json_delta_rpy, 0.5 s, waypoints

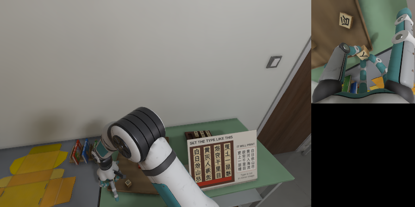R 472 327 63, 0 1 -100, 0 100 1, 28, tips 0 -21 146, 103 -33 138, 13 18 146, -13 18 146, -103 -33 138. Base. Camera 28 172 876, 80 -16 -58, -20 -98 0

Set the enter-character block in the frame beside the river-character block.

{"arm": {"position": {"x": -0.5, "y": 0.1, "z": 11.2}, "rotation": {"roll": -0.1, "pitch": 0.1, "yaw": 0.0}, "grip": 0.09, "thumb": {"thumb_x": 0.0, "thumb_y": 2.2, "thumb_z": -1.0}, "index": {"index_x": -1.6, "index_y": -0.1, "index_z": 0.5}, "middle": {"middle_x": -0.8, "middle_y": -1.7, "middle_z": -0.7}, "ring": {"ring_x": 0.7, "ring_y": -1.6, "ring_z": -0.7}, "little": {"little_x": -4.1, "little_y": -1.2, "little_z": -4.0}}, "base": {"forward": -0.3, "left": 0.1, "turn_left": 0.0}}
